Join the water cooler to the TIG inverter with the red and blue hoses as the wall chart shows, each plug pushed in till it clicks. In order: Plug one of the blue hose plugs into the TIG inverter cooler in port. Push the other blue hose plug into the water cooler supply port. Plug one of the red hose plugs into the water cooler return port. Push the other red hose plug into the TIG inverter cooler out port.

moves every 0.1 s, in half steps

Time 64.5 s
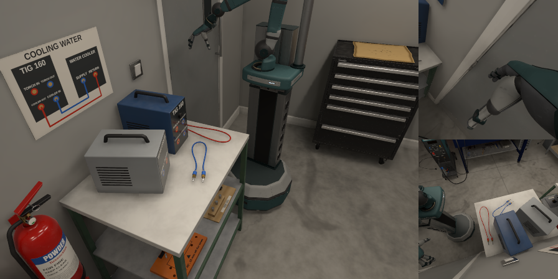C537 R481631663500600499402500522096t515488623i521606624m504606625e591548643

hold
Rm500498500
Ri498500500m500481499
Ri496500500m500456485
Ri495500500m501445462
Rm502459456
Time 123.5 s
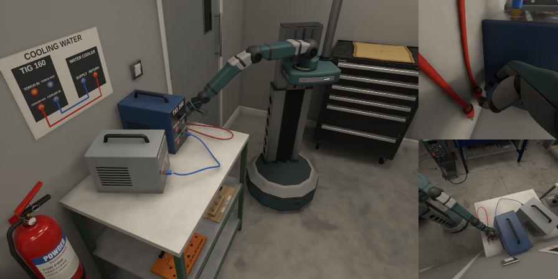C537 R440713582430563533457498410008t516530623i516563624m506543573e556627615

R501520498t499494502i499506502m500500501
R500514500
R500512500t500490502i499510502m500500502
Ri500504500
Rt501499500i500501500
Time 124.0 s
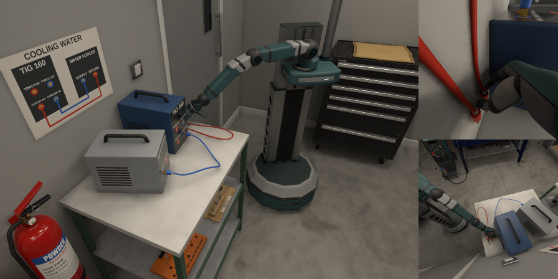C537 R440716581430563533457498410017t515524624i515569625m506543574e556631615

Rt500507500i500495500
Rt500506500i500496500
Rt500506500i500495500
Rt500505500i500495500
Ri500495500
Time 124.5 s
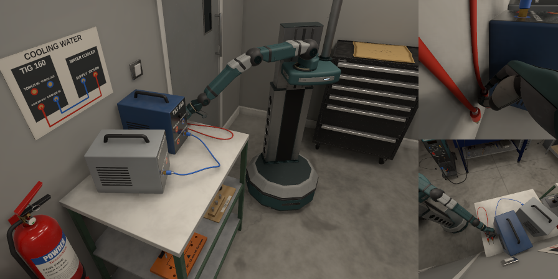C537 R440716581430563533457498410007t515531625i515564626m506543574e556631615

Rt500504500i500494500
Rt500507498i501492498m500500499
Rt502521492i504479492m500500497
Rt504534484i506468483
Rt505536482i507466481m500500497
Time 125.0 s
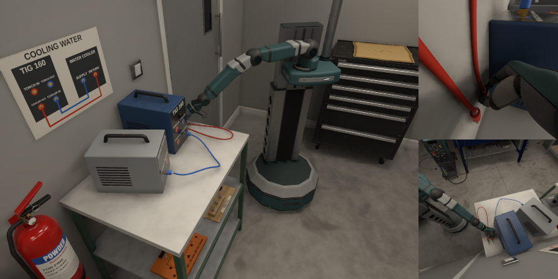C537 R440716581430563533457498410003t515534624i517561625m506543572e556631615

Rt505537481i506464480m500500497
Rm500500497
Rm500500497
Rt506536482m500500497
hold
R502498501m500500497
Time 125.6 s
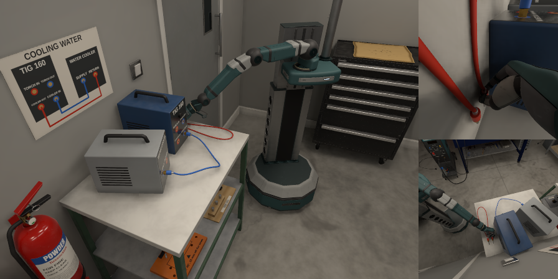C537 R440716581430563533457498410003t514534624i516561625m506544567e556631615

R504490502
R508478501m500500497
R516468503
R525460502503498499500
R535456505505496498500m500501499
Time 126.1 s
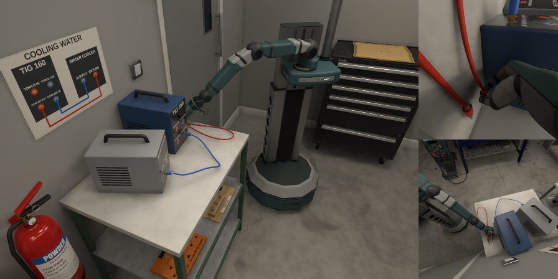C537 R444710582429563532458499409003t514534624i516561625m507544563e557621615

R545450507505496498500
R556446507505496498500
R562442508505496498500
R566442510506496496500
R566444510506494496500
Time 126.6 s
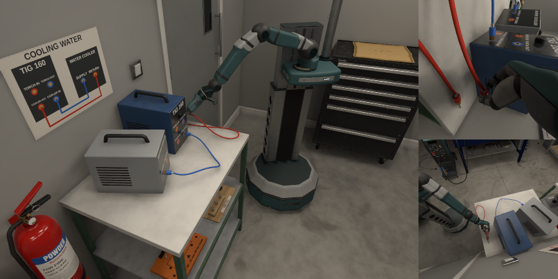C537 R459696584429562532461504408004t514534624i516561625m507545563e564597616

R568446511506494496500
R568446511506494496500
R569446511506494496500
R568448511506494496500t507536482
R558456508506494496500
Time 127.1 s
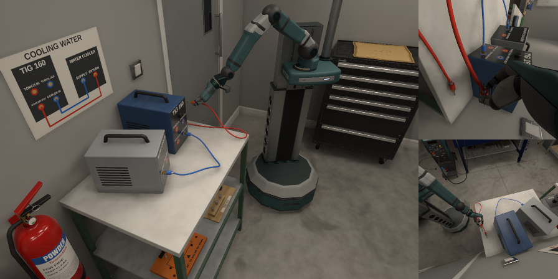C537 R477681586428562532467510406004t515534624i516561625m507545563e576577619

R545468507506496496500
R524482504
hold
R499500502500500500500
hold
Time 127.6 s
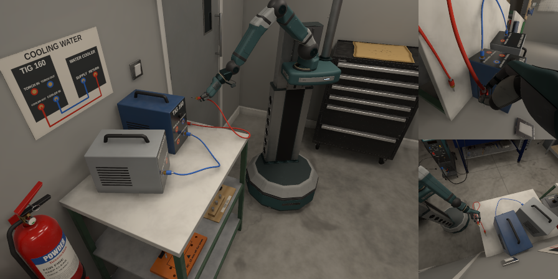C537 R483677587428562532469513406004t515534624i516561625m507545563e581571620

hold
hold
B506500500
B516500500
B527500500
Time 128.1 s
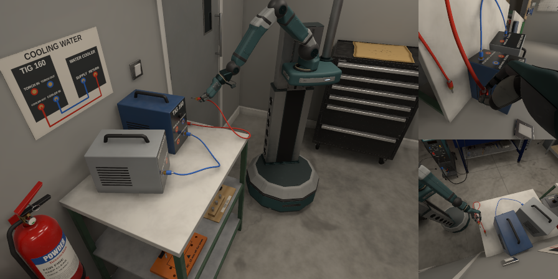C537 R483677585428562532469512406004t515534624i516561625m507545563e581571617

B537500500
B547500500
B555500500
B561500500
B565500500
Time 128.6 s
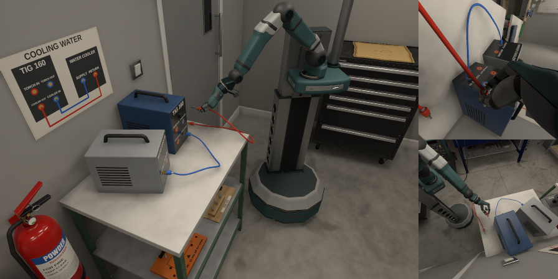C537 R485677555428562532469512406004t515534624i516561625m507545563e583571592

R500500500 B567500500
B567500500
B565500500
B561500500
B556500500
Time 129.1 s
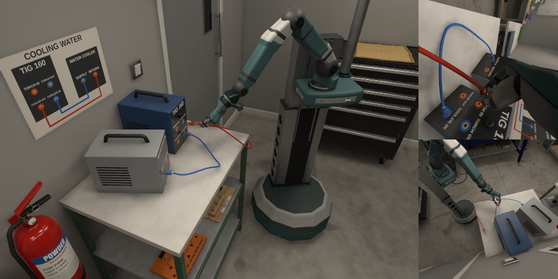C537 R488677521428562532469513406004t515534624i516561625m507545563e586571557

B548500500
B539500500
B529500500
B518500500
hold
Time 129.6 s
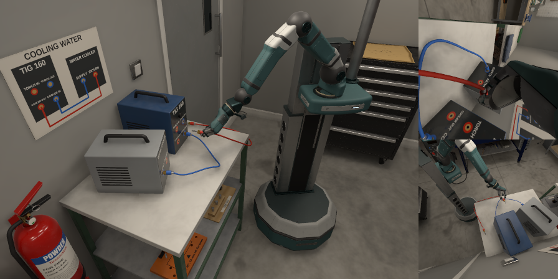C537 R489677504428562532469513406004t515534624i516561625m507545563e587571538

hold
B500500500
hold
R496502494503500499500
R481510489506496496500
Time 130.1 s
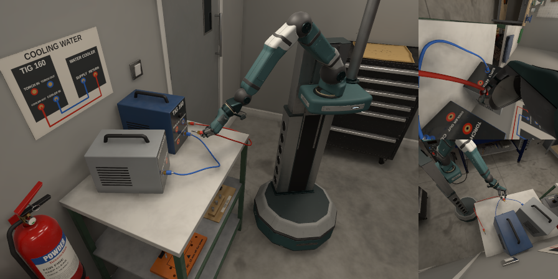C537 R488677504428562532470514406004t515534624i516561625m507545563e587572537

R461514478512492492500t507537481i507465481
R439510464516490488500
R423502457519488487500
R419498455518488488500
R432508456516486489500
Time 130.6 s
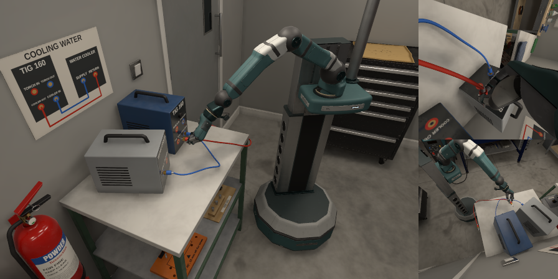C537 R470679494432564535482531407004t518534624i516560625m507545563e578584532

R465540456516484494500
R495568458513482499500
R505574465510484502500
R502564475507486503500
R495550482505490502500t502536481
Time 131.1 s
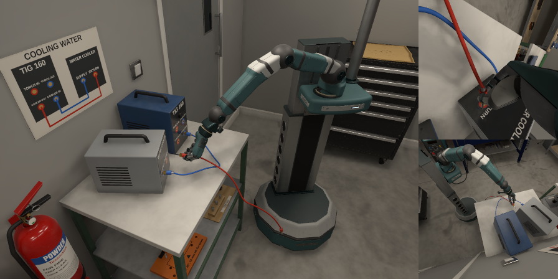C537 R468696485427561532495542409003t521534624i515560625m507545563e571600526

R487536485504494502500
R484522493t499535482
R484512497
hold
hold
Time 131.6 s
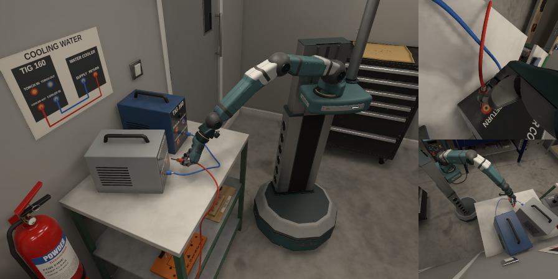C537 R464700484427560532496543410003t521535624i515561625m507545563e569607525

Rt498535482i508464480
hold
Rt497535482
hold
hold
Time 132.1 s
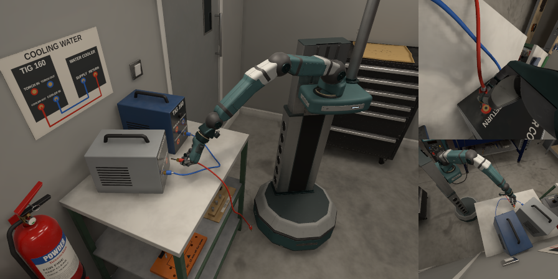C537 R464700484427560532496543410003t521535624i515561625m507545563e569607525

hold
Rt496535483
hold
hold
hold
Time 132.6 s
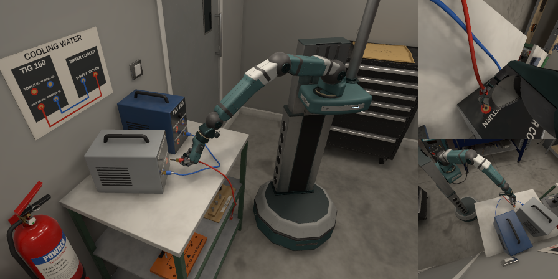C537 R464700484427560532496543410004t516534624i515561625m507545563e569607525

hold
hold
hold
hold
hold
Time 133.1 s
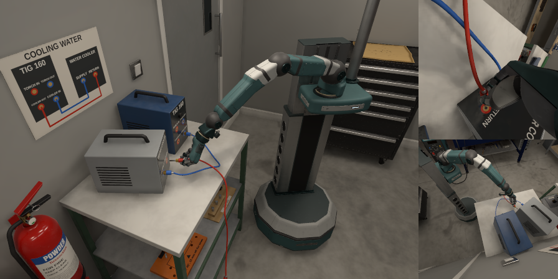C537 R464700484427560532496543410004t513534624i515560625m507545563e569607525

hold
Rt505536482
hold
hold
hold
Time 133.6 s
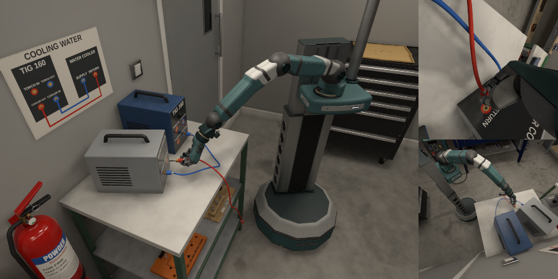C537 R464700484427560532496543410003t512534624i515560625m507545563e569607525

hold
Rt507536482
hold
hold
hold
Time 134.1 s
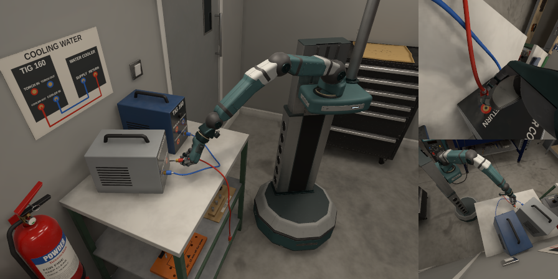C537 R464700484427560532496543410003t512534624i515560625m507545563e569607525

hold
hold
hold
Rt508536482
hold
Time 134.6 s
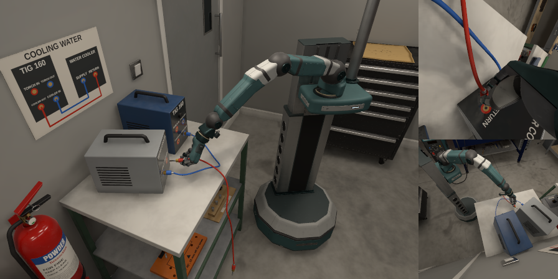C537 R464700484427560532496543410004t513534624i515560625m507545563e569607525

hold
hold
hold
hold
hold
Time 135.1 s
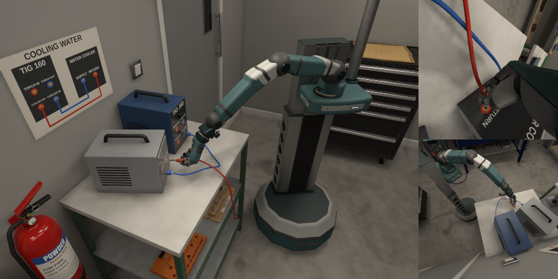C537 R464700484427560532496543410004t515534624i516560625m507545563e569607525

hold
hold
hold
hold
hold
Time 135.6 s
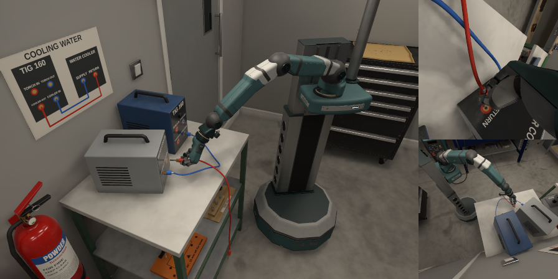C537 R464700484427560532496543410004t516534624i516560625m507545563e569607525

hold
hold
hold
hold
hold
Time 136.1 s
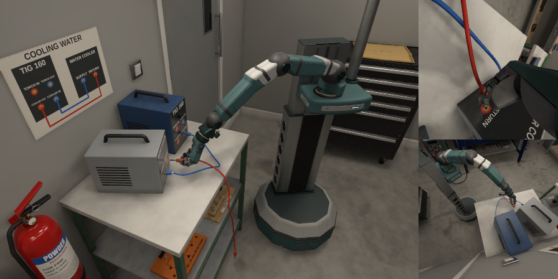C537 R464700484427560532496543410004t516534624i516560625m507545563e569607525

hold
hold
hold
hold
hold
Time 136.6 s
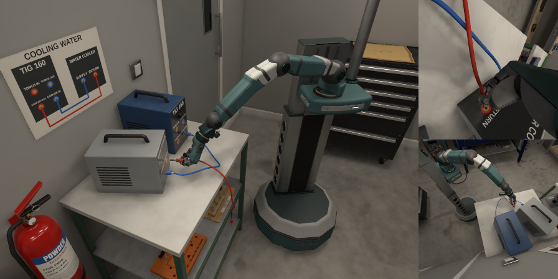C537 R464700484427560532496543410004t516534624i516560625m507545563e569607525

hold
hold
hold
hold
hold
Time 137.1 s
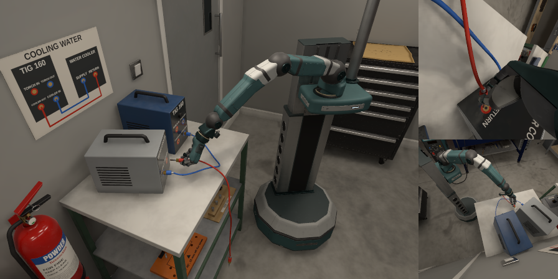C537 R464700484427560532496543410004t517534624i516560625m507545563e569607525

hold
hold
hold
hold
hold
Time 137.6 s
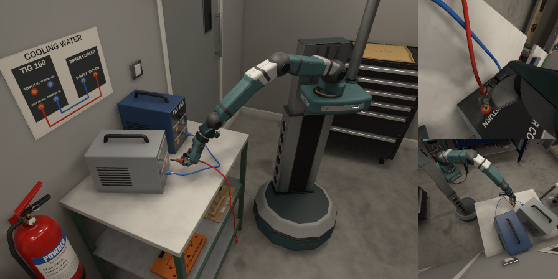C537 R464700484427560532496543410004t517534624i516560625m507545563e569607525

hold
Rt502536481
hold
hold
hold
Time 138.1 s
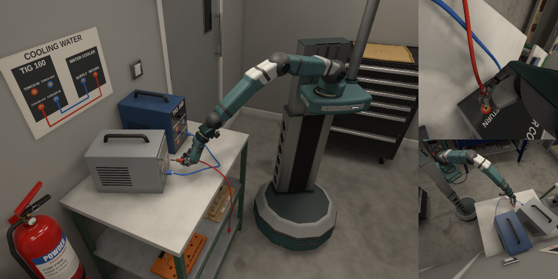C537 R464700484427560532496543410004t517534624i515561625m507545563e569607525

hold
hold
hold
hold
hold
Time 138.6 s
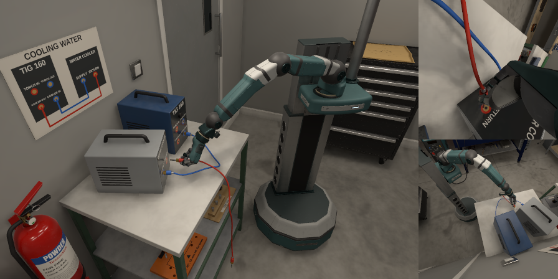C537 R464700484427560532496543410003t516534624i515561625m507545563e569607525

hold
hold
hold
hold
hold
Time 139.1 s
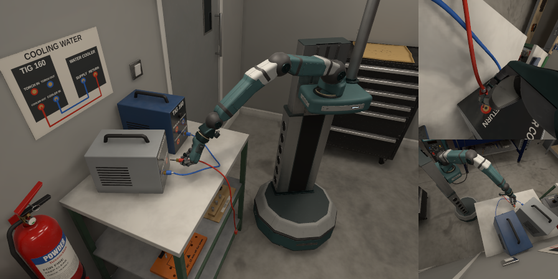C537 R464700484427560532496543410003t516534624i515561625m507545563e569607525

hold
Rt501536482
hold
hold
hold
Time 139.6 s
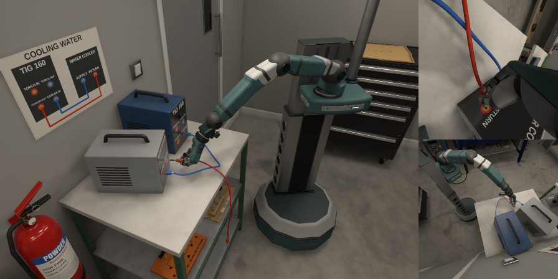C537 R464700484427560532496543410003t515534624i515561625m507545563e569607525

hold
hold
hold
hold
hold
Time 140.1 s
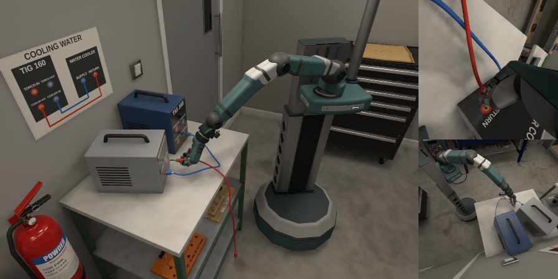C537 R464700484427560532496543410003t515534624i515561625m507545563e569607525

hold
hold
hold
hold
hold
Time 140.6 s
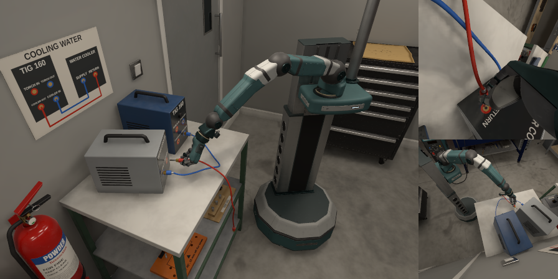C537 R464700484427560532496543410003t514534624i515561625m507545563e569607525

hold
hold
hold
hold
hold
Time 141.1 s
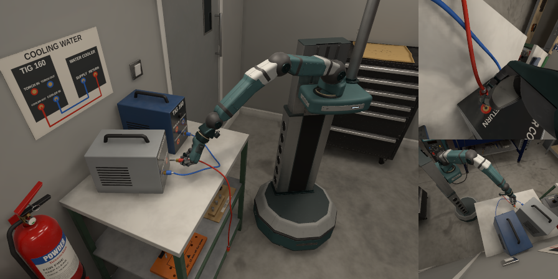C537 R464700484427560532496543410003t514534624i515561625m507545563e569607525

Rt505535483
hold
hold
hold
hold
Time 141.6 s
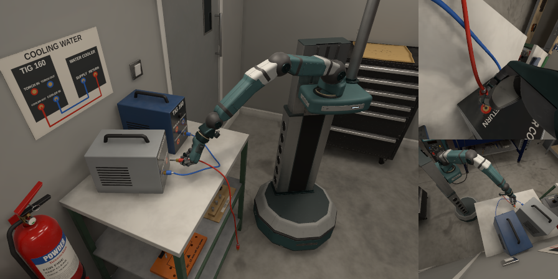C537 R464700484427560532496543410004t515534624i515561625m507545563e569607525

hold
hold
hold
hold
hold
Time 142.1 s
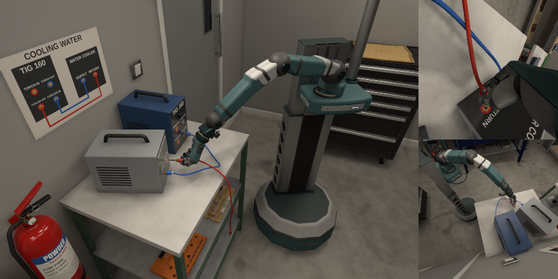C537 R464700484427560532496543410004t515534624i515560625m507545563e569607525

hold
hold
hold
hold
hold
